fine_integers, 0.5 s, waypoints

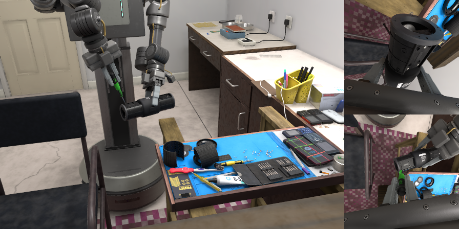R 629 18 250, -13 29 -95, -35 88 31, 16. L 575 141 119, 63 -25 -74, 77 32 55, 69. Camera 1620 47 611, -88 15 -46, 18 98 -3
62928,1794,24966,5694,-29764,-4738,1561,57505,14081,11890,14834,19071,2695,6917

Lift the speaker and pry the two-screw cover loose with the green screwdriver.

62761,2034,24439,5696,-29766,-4739,0,57465,14073,11998,14817,19051,2695,4977
